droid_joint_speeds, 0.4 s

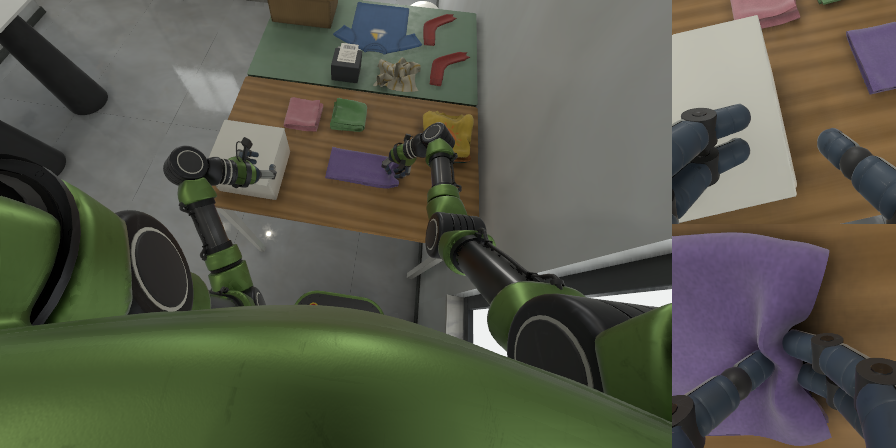R joints -1 30 51 45 -79 84, 647 -124 20, 5 8 -100, -4 -100 -8, 9, tips 0 -15 146, 12 8 148, -12 15 147. L joints 30 -7 125 55 -109 47, 490 286 219, 71 -10 -70, -29 -94 -16, 40, tips 0 29 146, 12 -28 146, -12 -28 147. Torso joints 672. Base. Camera 88 9 871, 35 5 -93, 15 -99 0

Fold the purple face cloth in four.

[0.00, 0.00, 0.01, 0.00, 0.00, 0.00, 1.00, 0.000, 0.076, -0.048, 0.000, -0.051, -0.035, 0.000, -0.065, -0.034, 0.00, 0.00, 0.00, 0.00, 0.00, 0.00, 0.68, 0.000, 0.000, 0.000, 0.000, 0.000, 0.000, 0.000, 0.000, 0.000, 0.000, 0.000, 0.000, 0.000]
